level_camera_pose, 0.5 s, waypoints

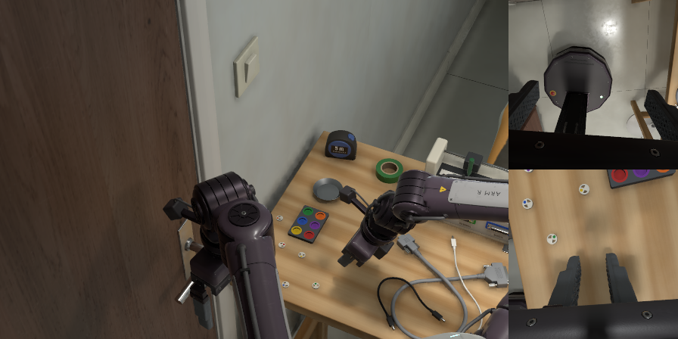R 142 1368 1052, -35 90 24, 57 0 82, 26. L -73 1053 742, 0 100 0, 61 0 79, 110. Camera 1439, -3 73 69, 100 4 0
R535842513465590524557500582026 L482763435500600500561500579110

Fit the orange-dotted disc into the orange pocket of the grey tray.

R503846550478597514553500584026
